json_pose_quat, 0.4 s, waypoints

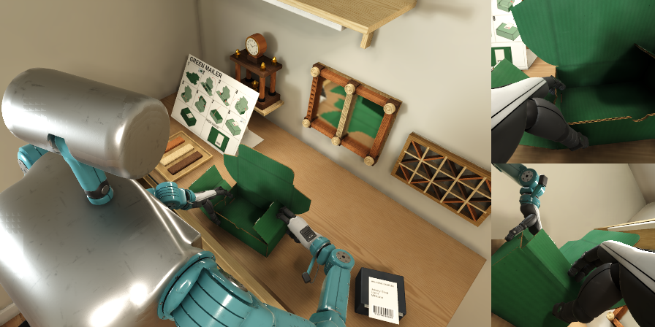R 461 -111 85, 28 69 -67, 7 68 73, 49, tips 15 15 124, 21 78 125, 4 79 125. L 372 86 45, 11 -56 -82, -95 -31 8, 93, tips 10 -24 127, 24 -130 107, 3 -135 105. Base. Camera -79 -398 1000, 53 44 -73, 64 -77 0
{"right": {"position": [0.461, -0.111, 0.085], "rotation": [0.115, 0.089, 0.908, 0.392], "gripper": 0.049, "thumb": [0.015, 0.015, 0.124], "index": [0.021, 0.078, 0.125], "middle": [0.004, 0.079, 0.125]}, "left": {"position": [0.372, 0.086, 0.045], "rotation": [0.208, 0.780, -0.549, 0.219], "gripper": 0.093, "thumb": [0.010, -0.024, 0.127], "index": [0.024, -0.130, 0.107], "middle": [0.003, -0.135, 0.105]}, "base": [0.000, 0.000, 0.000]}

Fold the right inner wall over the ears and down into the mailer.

{"right": {"position": [0.460, -0.101, 0.081], "rotation": [0.114, 0.089, 0.909, 0.390], "gripper": 0.050, "index": [0.022, 0.080, 0.125], "middle": [0.004, 0.078, 0.125]}, "left": {"position": [0.371, 0.086, 0.040], "rotation": [0.223, 0.780, -0.545, 0.210], "gripper": 0.079, "thumb": [0.011, -0.028, 0.127], "index": [0.018, -0.132, 0.105], "middle": [0.007, -0.125, 0.111]}}
